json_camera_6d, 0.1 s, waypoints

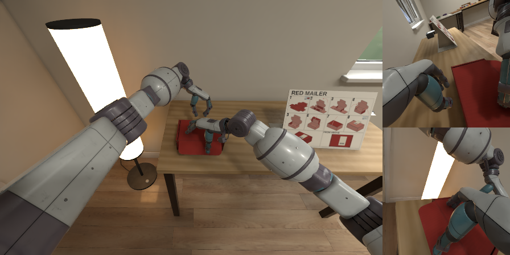R 33 63 725, -28 67 69, -66 -66 37, 119, tips 22 -14 152, 30 128 154, 6 130 155. L 54 -81 854, 0 87 49, -99 6 -10, 30, tips 21 -33 153, 30 -83 154, 5 -84 154. Base. Head 0 43. Camera 1411, 0 -73 -68
{"right": {"position": [0.033, 0.063, 0.725], "rotation": [-0.698, 0.351, -0.624, -0.658, -0.658, 0.366], "gripper": 0.119, "thumb": [0.022, -0.014, 0.152], "index": [0.030, 0.128, 0.154], "middle": [0.006, 0.130, 0.155]}, "left": {"position": [0.054, -0.081, 0.854], "rotation": [0.114, 0.491, -0.864, -0.994, 0.058, -0.098], "gripper": 0.030, "thumb": [0.021, -0.033, 0.153], "index": [0.030, -0.083, 0.154], "middle": [0.005, -0.084, 0.154]}, "base": [0.000, 0.000, 0.000], "head": [0.000, 0.751]}

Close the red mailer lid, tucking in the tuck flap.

{"right": {"position": [0.036, 0.072, 0.732], "rotation": [-0.697, 0.350, -0.627, -0.623, -0.729, 0.286], "gripper": 0.119, "thumb": [0.022, -0.012, 0.153], "index": [0.030, 0.129, 0.154], "middle": [0.006, 0.129, 0.155]}, "left": {"position": [0.083, -0.046, 0.864], "rotation": [0.119, 0.501, -0.857, -0.993, 0.061, -0.102], "gripper": 0.031, "thumb": [0.021, -0.033, 0.154], "index": [0.030, -0.083, 0.154], "middle": [0.005, -0.084, 0.154]}, "base": [0.000, 0.001, 0.000], "head": [0.008, 0.763]}
